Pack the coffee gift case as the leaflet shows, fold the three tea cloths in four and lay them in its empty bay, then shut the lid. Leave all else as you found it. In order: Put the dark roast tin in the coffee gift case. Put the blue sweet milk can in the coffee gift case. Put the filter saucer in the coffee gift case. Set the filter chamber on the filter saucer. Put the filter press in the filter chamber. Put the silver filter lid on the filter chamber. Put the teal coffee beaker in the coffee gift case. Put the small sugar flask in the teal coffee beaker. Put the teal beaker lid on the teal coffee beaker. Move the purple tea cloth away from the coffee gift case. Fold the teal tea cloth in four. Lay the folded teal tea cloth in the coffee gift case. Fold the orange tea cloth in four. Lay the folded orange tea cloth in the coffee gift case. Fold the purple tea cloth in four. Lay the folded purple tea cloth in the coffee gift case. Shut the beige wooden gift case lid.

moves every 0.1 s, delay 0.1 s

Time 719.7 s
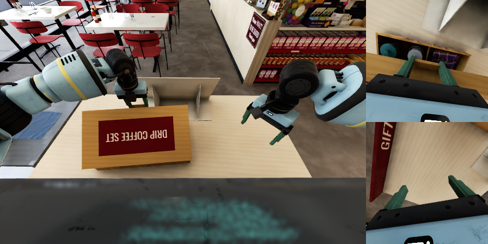C551 R570601320501600500436500577105e634550278 L453610359499599510600500509060e397555300 E500552

L497516508
L497516507
L497516507
L497516506
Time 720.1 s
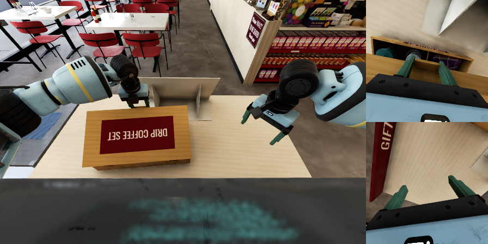C551 R570601320501600500436500577105e634550278 L453616363500600510600500509060e400558302 E500552

L497517506
L497517505499500500500
L498517504
L498515503499500500500
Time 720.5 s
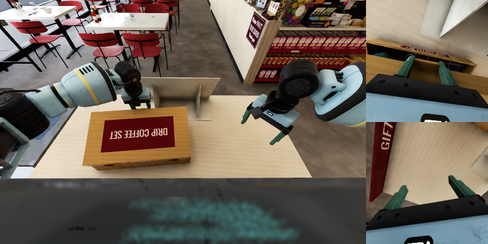C551 R570601320501600500436500577105e634550278 L453623366500600509600500509060e403561302 E500552

L498514502499500500500
L498511502
L498509501499500500500
L498507500
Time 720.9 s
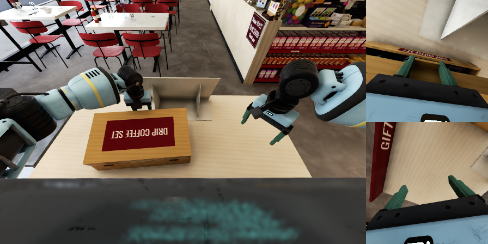C551 R570601320501600500436500577105e634550278 L452628367500600507600500509060e406563303 E500552

L498505500
L498503499
hold
hold
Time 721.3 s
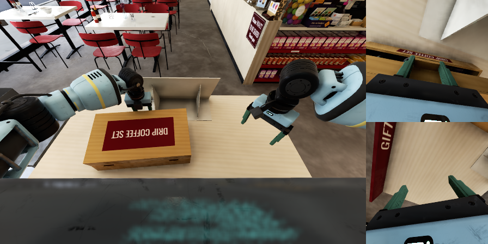C551 R570601320501600500436500577105e634550278 L452630367500600507600499509060e406563303 E500552

L498501499499500501500
L498503499
L498504499499500501500
L498505499499500501500
L498506499498500501500
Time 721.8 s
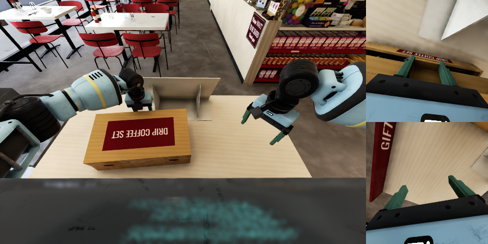C551 R570601320501600500436500577105e634550277 L452631368500600506600500509060e407564303 E500552

L498508500
L498509500
L498509500499500501500
L498508499
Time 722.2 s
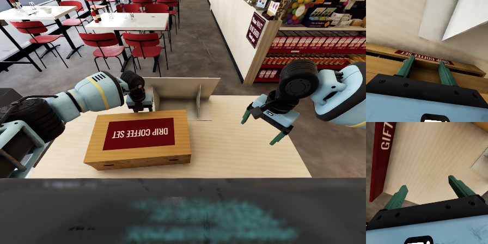C551 R570601320501600500436500577105e634550278 L452635368500600505600500509060e409566304 E500552

L498508499
L498509499499500501500
L498509499
L498509499
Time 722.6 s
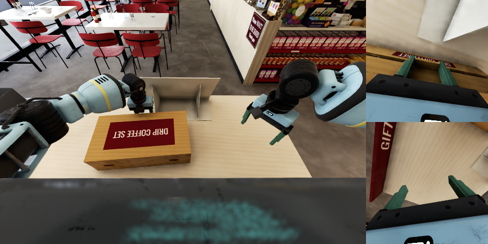C551 R570601320501600500436500577105e634550278 L452638369500600503600500509060e411567304 E500552

L498508499499500501500
L498507499
L498506499
L498505498
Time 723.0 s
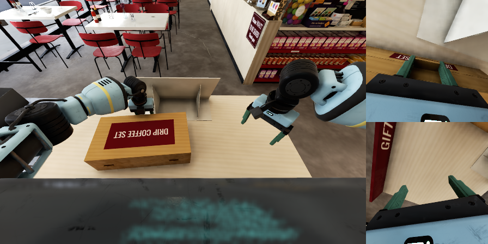C551 R570601320501600500436500577105e634550278 L452641369500600503600500509060e413568304 E500552

L497506498
hold
hold
L498504498
L498502498499500501528
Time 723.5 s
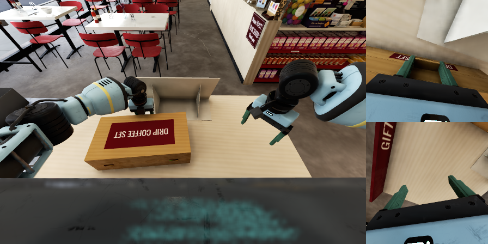C551 R570601320501600500436500577105e634551278 L452641369500600503600500509060e412569304 E500552

hold
L499501499
hold
L501498500
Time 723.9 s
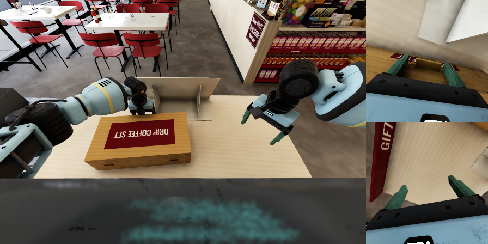C551 R570600320501600500436500577105e634550278 L452642369499600502600501509088e412568304 E500552

L500496500
L500493500
L500489500
L500485500
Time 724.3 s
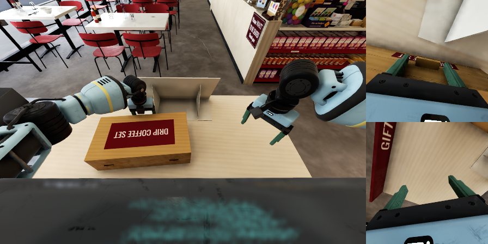C551 R570600320501600500436500577105e634550278 L452639369499600502600501509088e412567304 E500552

L500480501
L500476500
L500473500
L500470500
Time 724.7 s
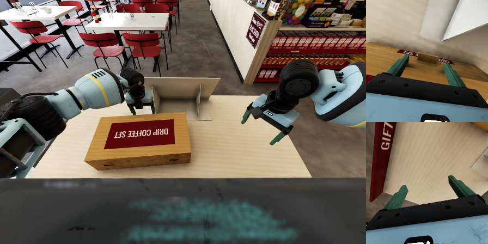C551 R570601320501600500436500577105e634550278 L452627369499600502600501509088e409562305 E500552

L499470496
L498472492499500500503
L496473488498500500500
L495473486498500500503
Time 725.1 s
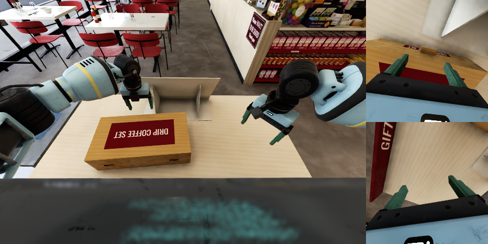C551 R570601320501600500436500577105e634550278 L451614365499600501600501509094e405557304 E500552

L495475484498500500500
L495478482498500500504
L493480479
L492482477500500500504
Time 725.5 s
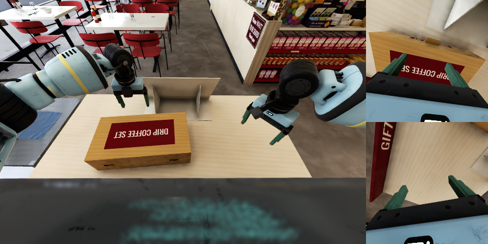C551 R570601320501600500436500577105e634550278 L448604356499600499600501509102e398552301 E500552

L491483476
L491483476499500500503
L492484478e483490489
L494487480
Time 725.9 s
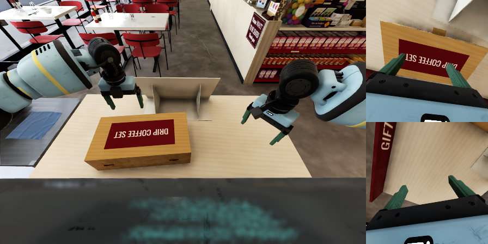C551 R570601320501600500436500577105e634550278 L445598347499600499600501509105e389549295 E500552

L495489484
L495490487
L496493490
L497496493
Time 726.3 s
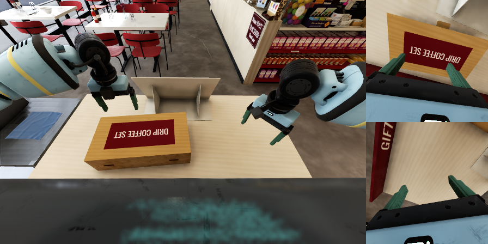C551 R570600320501600500436500577105e634550278 L443594341499600499600501509105e385547292 E500552

L499498496
L500499499
hold
hold
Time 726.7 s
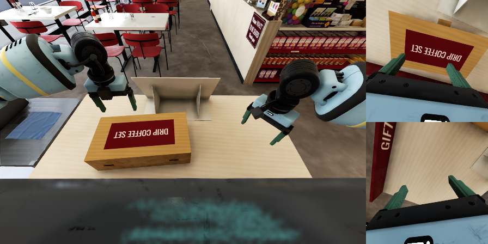C551 R570600320501600500436500577105e634550278 L442593340499600499600501509105e384547292 E500552

hold
hold
hold
hold
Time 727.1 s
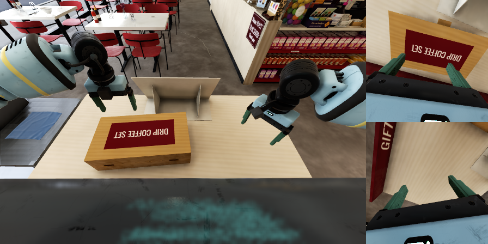C551 R570600320501600500436500577105e634550278 L442593340499600499600501509105e384547292 E500552

hold
hold
hold
hold
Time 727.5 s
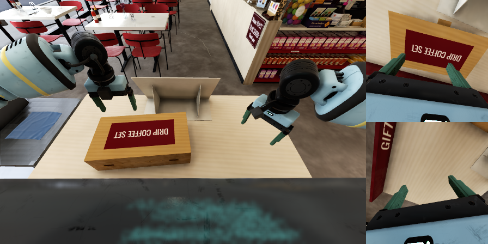C551 R570600320501600500436500577105e634550278 L442593340499600499600501509105e384547292 E500552

done
